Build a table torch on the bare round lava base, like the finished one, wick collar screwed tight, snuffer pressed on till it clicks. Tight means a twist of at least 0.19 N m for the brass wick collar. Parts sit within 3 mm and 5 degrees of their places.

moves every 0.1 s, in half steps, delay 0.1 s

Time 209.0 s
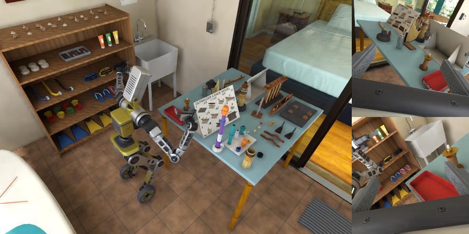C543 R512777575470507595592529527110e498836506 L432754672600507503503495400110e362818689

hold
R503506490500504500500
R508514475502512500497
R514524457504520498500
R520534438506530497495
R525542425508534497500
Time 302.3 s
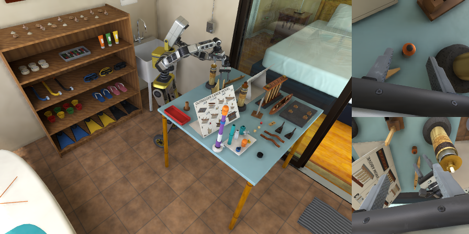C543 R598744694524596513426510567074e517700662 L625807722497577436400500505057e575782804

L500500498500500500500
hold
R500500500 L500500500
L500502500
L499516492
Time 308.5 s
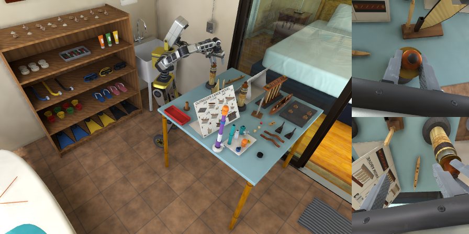C543 R597744695525596513426510567074e517700662 L593762720527576440409500459027e580766808

L502516498
L502506500
L502496500
L502490500
hold
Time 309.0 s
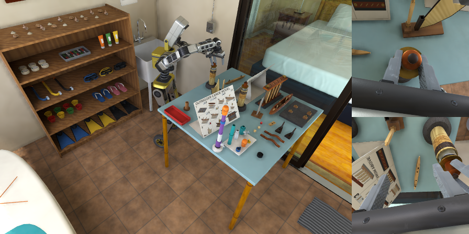C543 R598744694525596513426510567074e517700662 L593761720526577442409500459027e581765807

L498494500
hold
L500498500
hold
L500504500
L500508500500500500528
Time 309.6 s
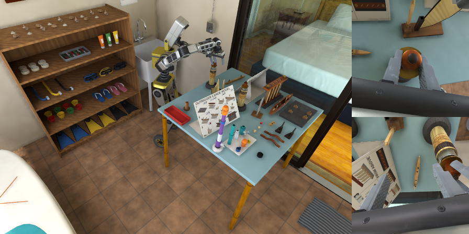C543 R598744695525596513426510567074e517700662 L593761720526577442409500459027e581765807

L500508500
hold
hold
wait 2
L497480510
L490458521
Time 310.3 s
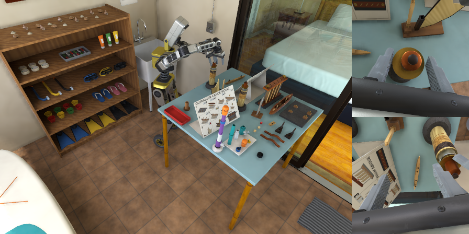C543 R598744694525596513426510567074e517700662 L593762720526577442409500459055e581764807

L483432534
L476418548498500498500e503442528
L464426564e495444553
L455444574496500498500e482452572
L460462564e480464564
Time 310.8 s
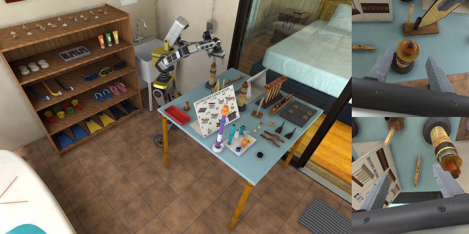C543 R598744694525596513426510567074e517700662 L586744733527576441409500459055e580751818

L470474545498500500500
L484488522
L495498507500500500500
hold
L502500500
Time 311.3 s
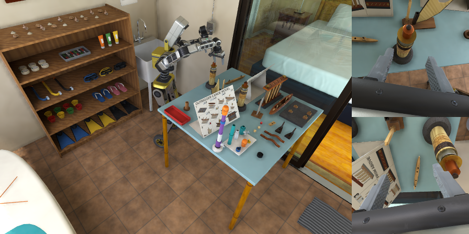C543 R598744694525596513426510567074e517700662 L581739741527575440409500459055e578749823

hold
hold
hold
hold
hold
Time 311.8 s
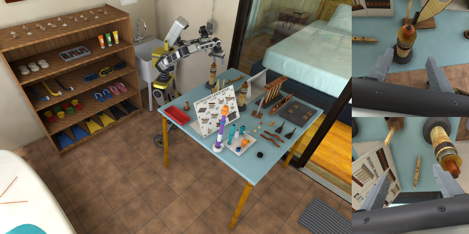C543 R598744695525596513426510567074e517700663 L581739741527575440409500459055e578749823

hold
hold
hold
hold
hold
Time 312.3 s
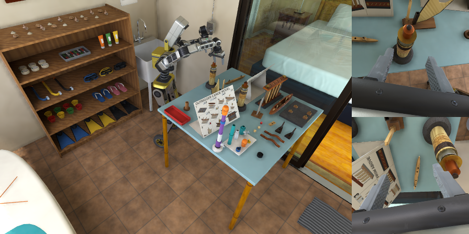C543 R598744695525596513426510567074e517700663 L581739741527575440409500459055e578749823

done
